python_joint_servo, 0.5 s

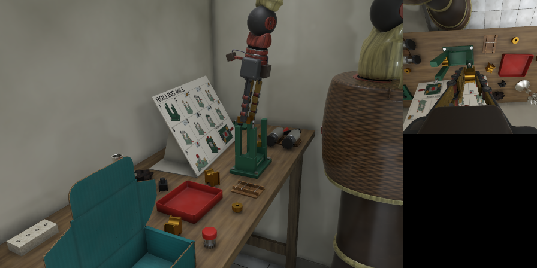R joints -35 6 35 119 -22 12 -125, 392 227 206, 16 2 -99, -3 100 1, 27. Torso joints 383. Camera -4 1128 490, 50 -80 -33, -85 -52 -5
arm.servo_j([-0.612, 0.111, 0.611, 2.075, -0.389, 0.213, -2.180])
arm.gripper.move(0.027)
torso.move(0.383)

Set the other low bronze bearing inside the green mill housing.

arm.servo_j([-0.609, 0.125, 0.689, 2.027, -0.464, 0.166, -2.105])
arm.gripper.move(0.014)
